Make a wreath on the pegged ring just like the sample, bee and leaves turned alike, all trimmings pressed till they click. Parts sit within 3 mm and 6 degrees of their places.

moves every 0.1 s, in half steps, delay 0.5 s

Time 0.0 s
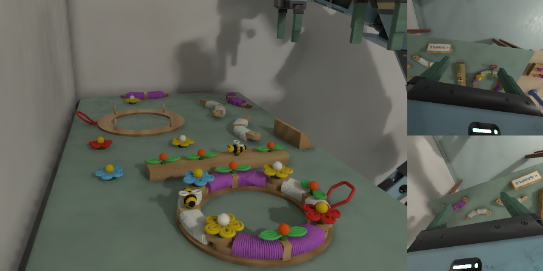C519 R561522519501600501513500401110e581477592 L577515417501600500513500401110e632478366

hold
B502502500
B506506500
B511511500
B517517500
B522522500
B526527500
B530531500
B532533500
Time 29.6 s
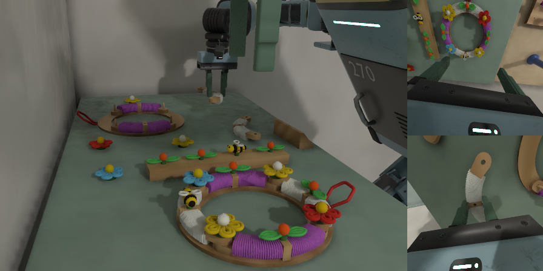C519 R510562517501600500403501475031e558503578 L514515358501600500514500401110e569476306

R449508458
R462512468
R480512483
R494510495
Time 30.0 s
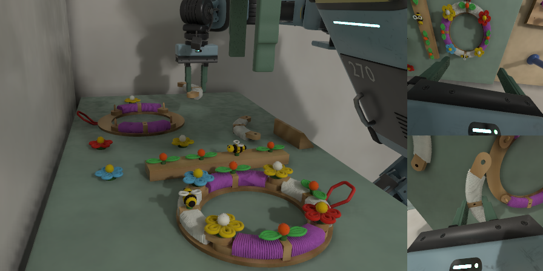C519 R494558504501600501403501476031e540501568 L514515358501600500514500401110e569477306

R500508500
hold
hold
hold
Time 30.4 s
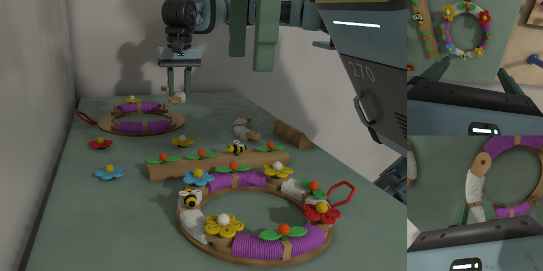C519 R484560496500600501403500476031e529502558 L514515358501600500514500401110e569477307

R499510502
R497520503501500498500
R499524502
R500522500
R500524500
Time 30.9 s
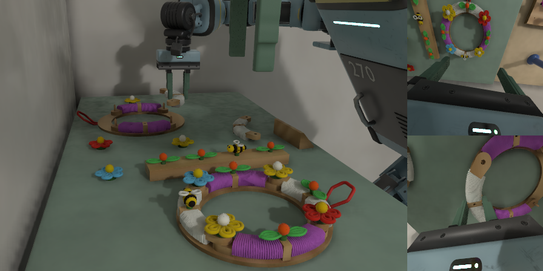C519 R484561495500600501403500476031e529502557 L514515358501600500514500401110e569477307

R500528500
R500530500
R500528500e500502500
R500522500
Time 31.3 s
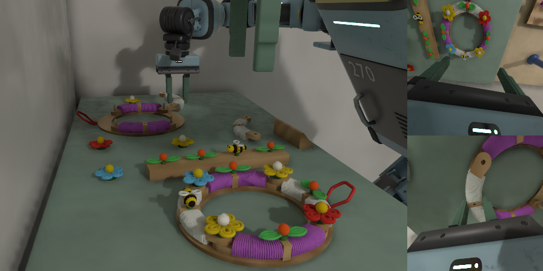C519 R483564496501600501403501476031e528504557 L514515358501600500514500401110e569477306

R500512500
R500506500
hold
hold
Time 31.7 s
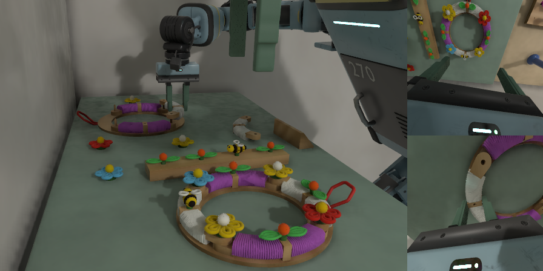C519 R483570496500600501403501476031e528506557 L514515358501600500514500401110e569477306

R500504500500500500513
hold
hold
hold
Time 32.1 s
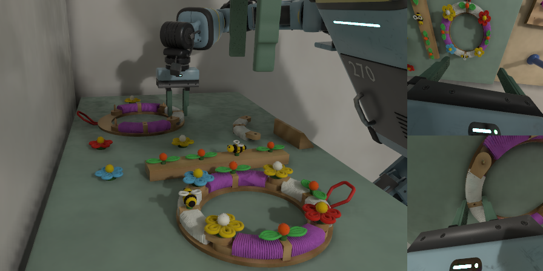C519 R483573496500600501403501476031e528506557 L514515358501600500514500401110e569476307

R500488500
R500468500
R503442497
R506420490
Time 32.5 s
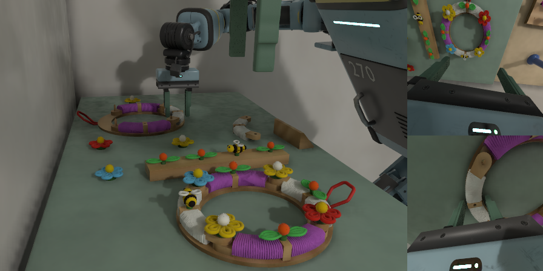C519 R483574496500600501403501475044e528507557 L514515358501600500514500401110e569477306

R515406476
R524398455
R536402436e478456471
R544416422e469452459
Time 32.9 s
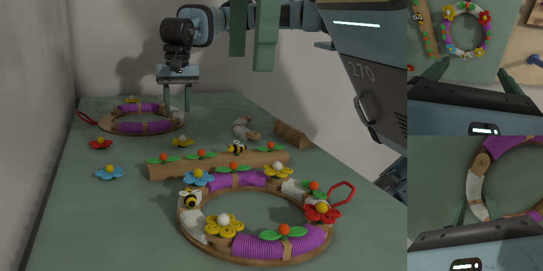C519 R483569496500600501403501476044e528506557 L514515358501600500514500401110e569477306

R551432412
R553448403498500499500
R552466407
R544478420
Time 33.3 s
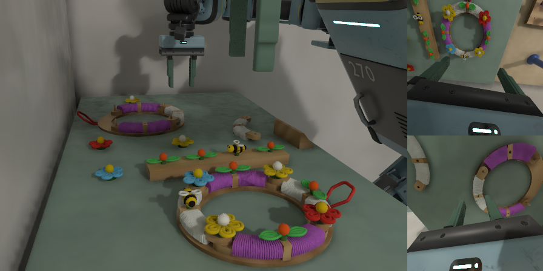C519 R487548489500600501403500476044e527499555 L514515358501600500514500401110e569476307

R536490439
R526496457
R513500475
Re500490494
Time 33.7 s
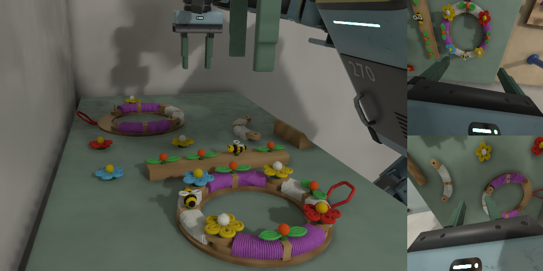C519 R498535469500600501403500476044e520490544 L514515358501600500514500401110e569476307

hold
R500500500499500502500
hold
R500500500
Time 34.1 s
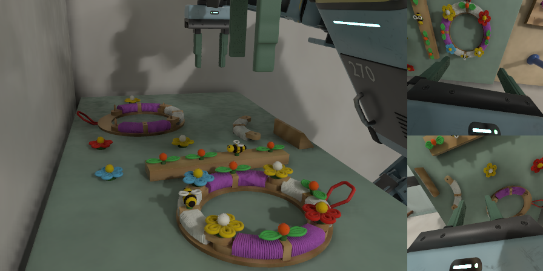C519 R505533457500600501403500476044e514487533 L514515358501600500514500401110e569476307

B500498500
B502493500
B506487500
B509480500
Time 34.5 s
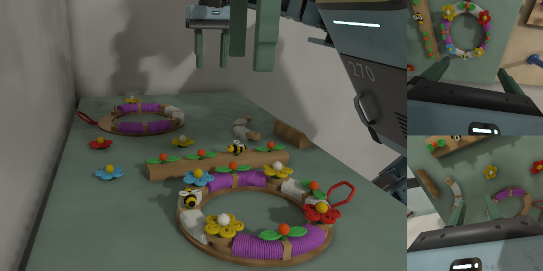C519 R505533456500600500403500476044e514486532 L514515358501600500514500401110e569476307

B511474500
B513470500
B514467500
B514466500
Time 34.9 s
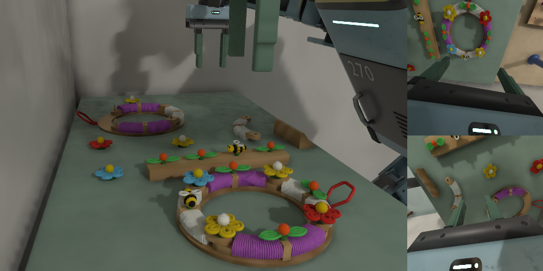C519 R504533458500600500403500476044e514486533 L513515359501600500514500401110e568476308

B514467501
B513470501
B511474500
B509479500
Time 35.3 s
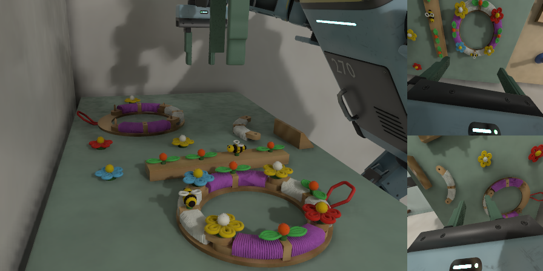C519 R498533469500600500403500476044e508486543 L506515370501600500514500401110e562477317

B506485500
B503491500
hold
hold
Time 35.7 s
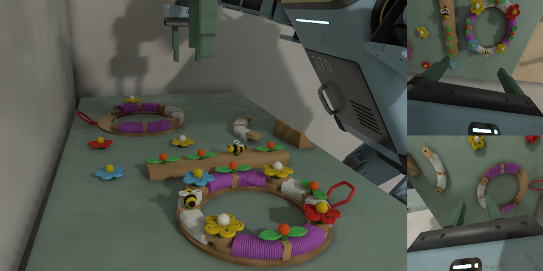C519 R489533482500600500403500475044e500486556 L498515383501600500514500401110e555476331

hold
hold
hold
R519502493500502500500
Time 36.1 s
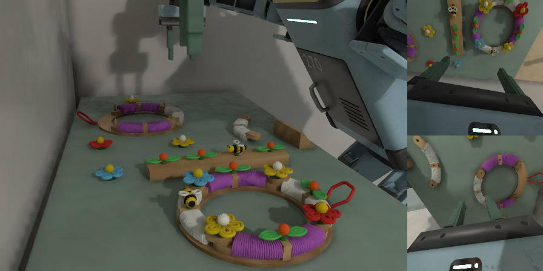C519 R486533488500600500403500475044e496486563 L495515389501600500514500401110e551476337

R541502482500506500500
R562508473500510500500
R577516468500512500500
R589530462498514499500
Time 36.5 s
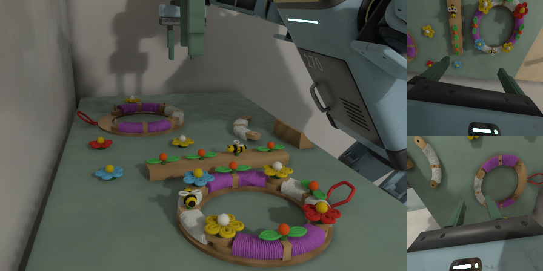C519 R487533487500600500403500475044e496486563 L496515388501600500514500401110e551476337

R595546462498516499500e486500449
R589562462500514500500
R581574466500512500500
R563582475498510499500
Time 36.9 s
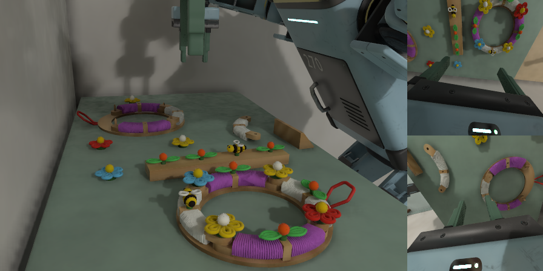C519 R497534483500600500402500481044e495485560 L496515389501600500514500401110e551476337

R544582482498508499500
R525574489
R512560495
R504538498
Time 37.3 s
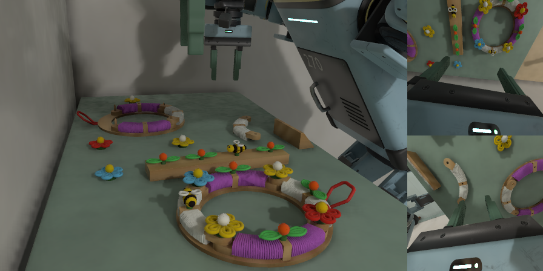C519 R516545475499600500400499491044e492486549 L496515389501600500514500401110e551476337

R500520500
R500508500
R500504500e499494502
hold
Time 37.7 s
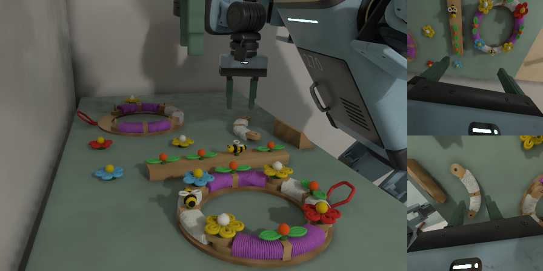C519 R524562471500600500400500496044e489496539 L496515389501600500514500401110e551476337

hold
hold
hold
R499516502501500498500
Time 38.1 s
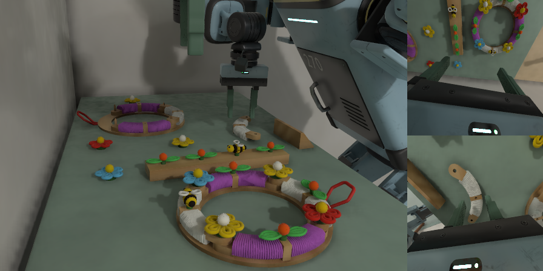C519 R525566471500600500400500496044e489499538 L496515389501600500514500401110e551476337

R497534503503500497500
R496538502
R497530500
R500518500
hold
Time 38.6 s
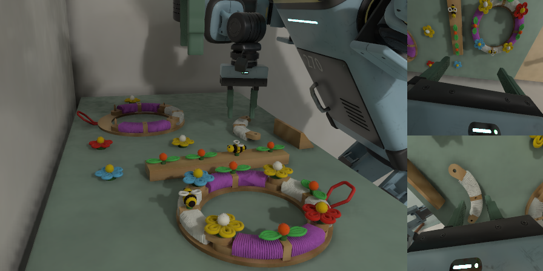C519 R525566471500600500400500496044e489499538 L496515389501600500514500401110e551477337

R500502500
R500500500500502500460
R500500500500502500460
R500500500500500500460
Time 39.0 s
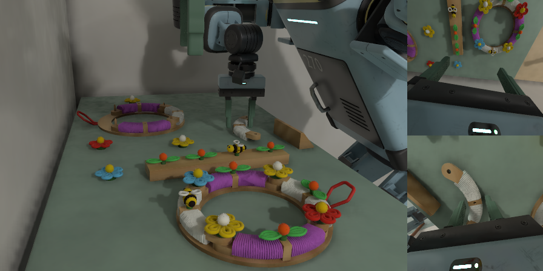C519 R524572471501600501400501496044e489503538 L496515389501600500514500401110e551477337

hold
hold
hold
hold
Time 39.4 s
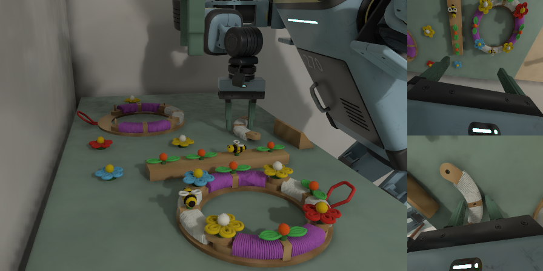C519 R524574471501600501400501496040e489504538 L496515389501600500514500401110e551477337

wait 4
R500480500
R494456500
R473438504500498500500
R450434507500496500500
R417446511500494500500e510462545
R393466515502494501500e510476547
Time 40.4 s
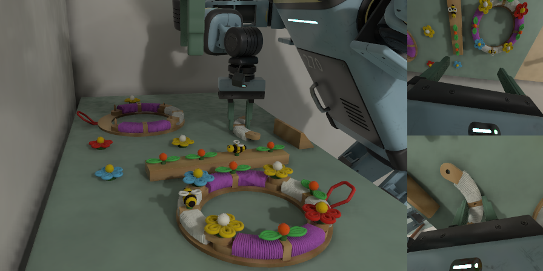C519 R524574471501600501400501496031e489504538 L496515389501600500514500401110e551477337

R379484516500494500500e509492542
R378496515499492502500
R378500515500492503500
R378500515500492503500
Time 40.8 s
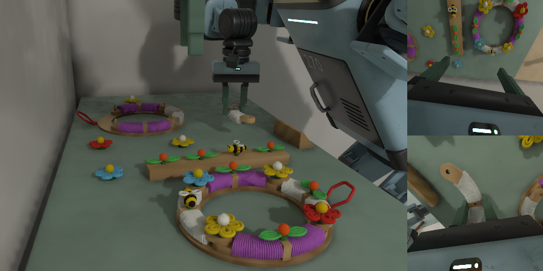C519 R519562472501600501400501495031e489497543 L496515389501600500514500401110e551477337

R377500516500492500500
R377500516500492500500
R378502515500492503500
R381502515500492503500e493504468
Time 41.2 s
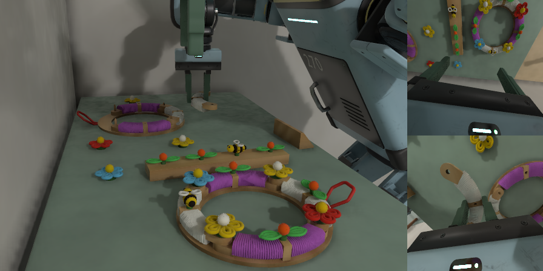C519 R494558476501600501401501490031e491494552 L496515389501600500514500401110e551476337

R386502514500492503500e492502460
R399502512500492503500e493502455
R417504509500494503500e495506456
R438508505499496502500
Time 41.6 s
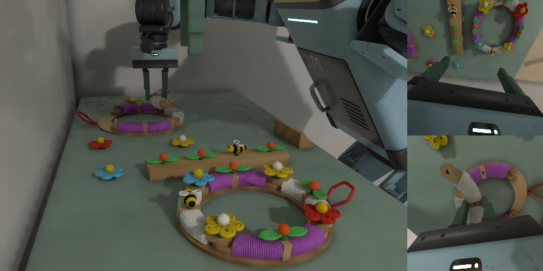C519 R467558479502600501401502484031e491497552 L496515389501600500514500401110e551476337

R467512501
R490514499
R498510499502500501500
hold
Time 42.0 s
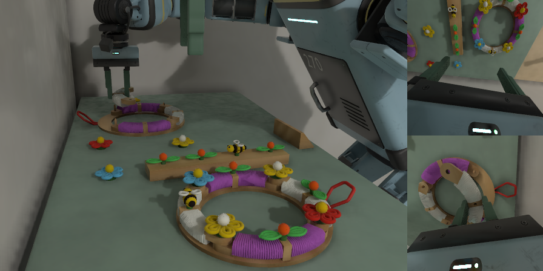C519 R443558483501600500402501478031e489498544 L496515389501600500514500401110e551476337

hold
hold
R501510498500498500500
R503518500
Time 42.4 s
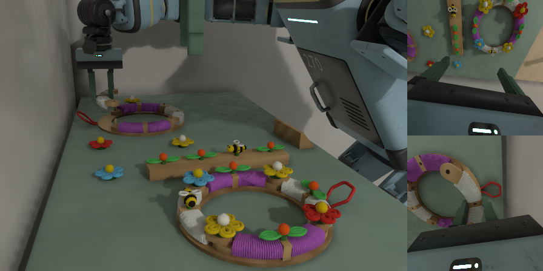C519 R434560484500600500403500476031e489500538 L496515389501600500514500401110e551476337

R502522501
R499520502
R500524500
R500530500
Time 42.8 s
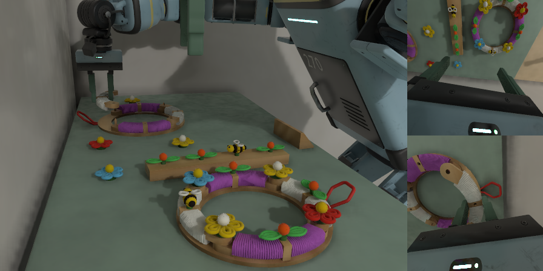C519 R434561484500600500403500476031e489500538 L496515389501600500514500401110e551476337

R500532500
R500530500
R500520500
R500512500
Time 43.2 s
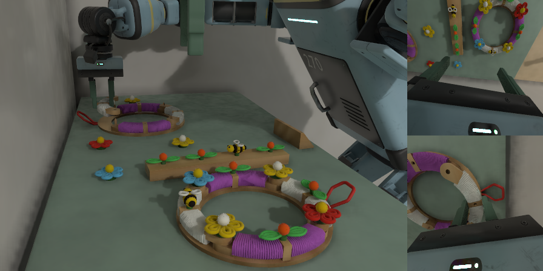C519 R435565484500600500403500476031e489502538 L496515389501600500514500401110e551476337

hold
hold
R500502500500500500510
R500502500500500500508
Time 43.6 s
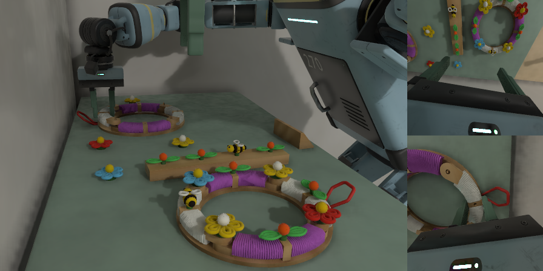C519 R435572484500600500403500476031e489505538 L496515389501600500514500401110e551476337

hold
hold
R500496500
R500480500
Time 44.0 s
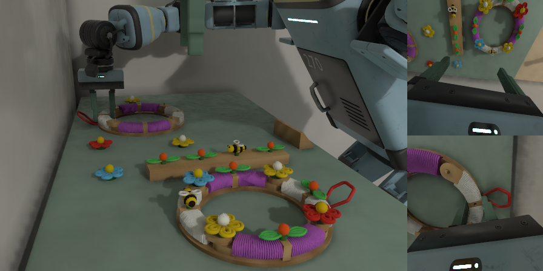C519 R435573484500600500403500476031e489506537 L496515389501600500514500401110e551476337

R500460500
R500438500
R500422500
R500406500
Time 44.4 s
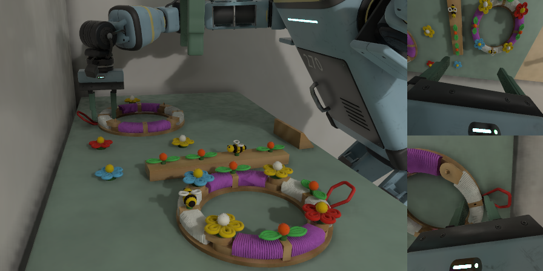C519 R435573484500600500403500476039e489506537 L496515389501600500514500401110e551476337

R500400500
R500410500
R501426498
R503450500
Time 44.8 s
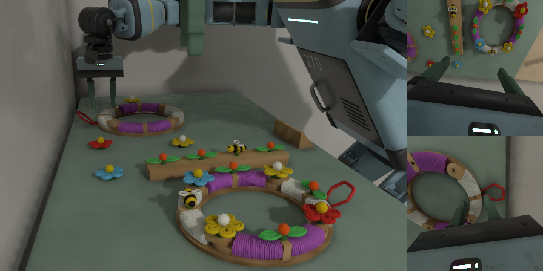C519 R435563484500600500403500476039e489502538 L496515389501600500514500401110e551476337

R500468500
R500484500
hold
hold
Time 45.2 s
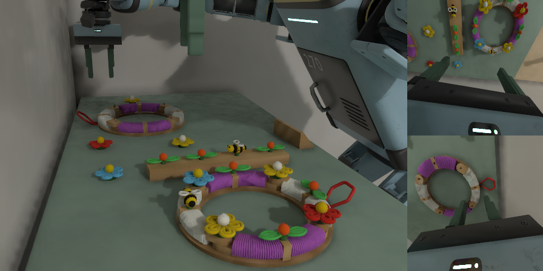C519 R435543484500600500403500476039e489493538 L496515389501600500514500401110e551476337

hold
B500502500
B500506500
B499512500
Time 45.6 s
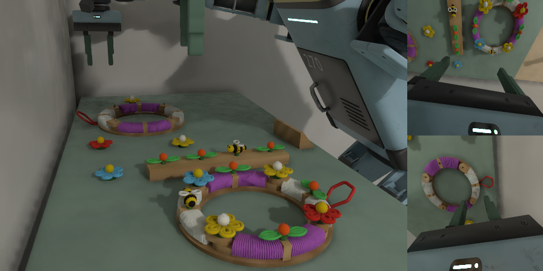C519 R435537484500600500403500476039e490489537 L496515389501600500514500401110e551476337

B499517500
B499523500
B498528500
B498531500
B498533500
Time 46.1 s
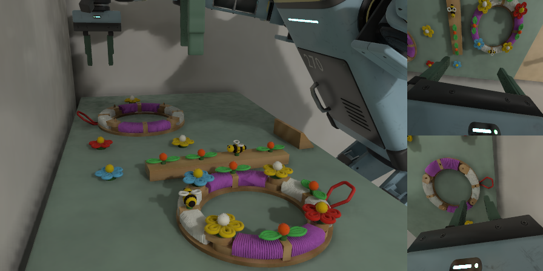C519 R435537483500600500403500476039e490489536 L496515387501600500514500401110e551476336

B498535499
B498535499
B498535500
B498533500
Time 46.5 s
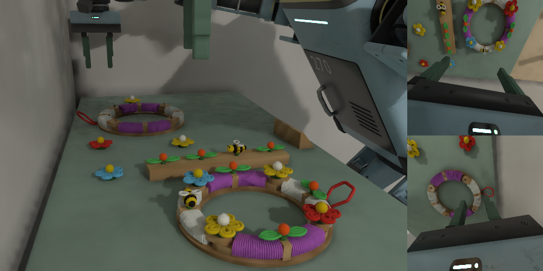C519 R437537472500600500403500476039e492489527 L498515377501600500514500401110e553476327

B498530500
B499526500
B499522500
B499516500
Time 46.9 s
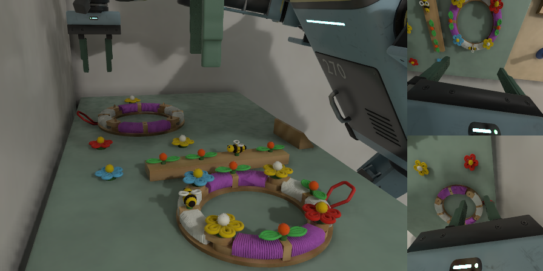C519 R440537457500600500403500476039e495489512 L501515362501600500514500401110e555476313

B499510500
hold
hold
hold
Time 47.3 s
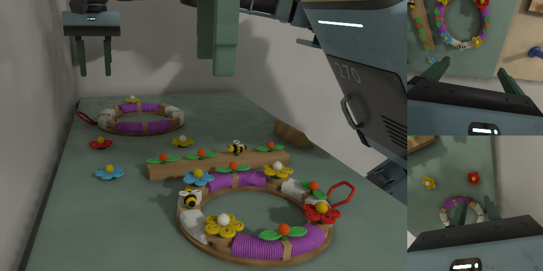C519 R442537445500600500403500476039e497489499 L503515349501600500514500401110e558476299

hold
hold
R520500501500500500489 L503500481
R546500505 L504500467
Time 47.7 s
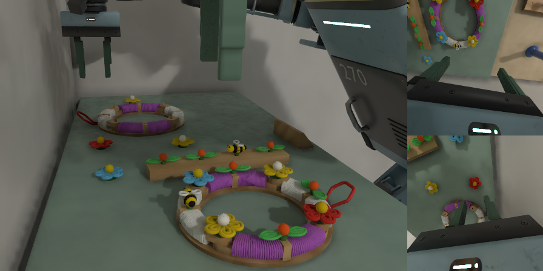C519 R443537441500600500403500476039e498489494 L504515346501600500514500401110e559476294

R570498507 L506500465
R587502508500498500500 L503500474500500503500
R603512508 L502500486
R613526509498498499500
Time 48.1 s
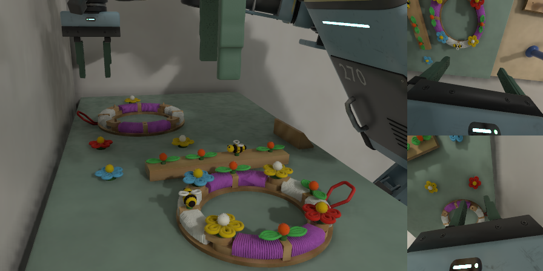C519 R444537441500600500403500476039e498489495 L504515346501600500513500401110e559476295

R612544510498498499500
R602562510e511522543
R583576507501498498500e507526529
R560580503e501534514
